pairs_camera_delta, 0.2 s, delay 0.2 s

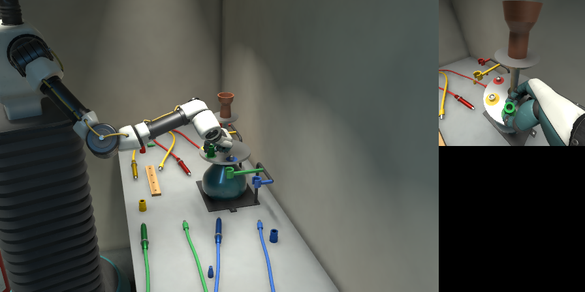R -26 8 1566, -33 56 76, 81 -25 54, 21, tips 15 24 124, 24 60 126, 7 62 126, -10 40 66, -21 39 59. Base. Camera 922, 1 -90 -44

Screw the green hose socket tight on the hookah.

position x=-4 y=+1 z=-1 rotation rx=-0.3 ry=+31.3 rz=+15.6 grip=-19 thumb thumb_x=+3 thumb_y=+27 thumb_z=-8 index index_x=-3 index_y=-13 index_z=-5 middle middle_x=-1 middle_y=-14 middle_z=-6 ring ring_x=+0 ring_y=+0 ring_z=-3 little little_x=+1 little_y=+0 little_z=-3 | base forward=+0 left=+0 turn_left=+0.0
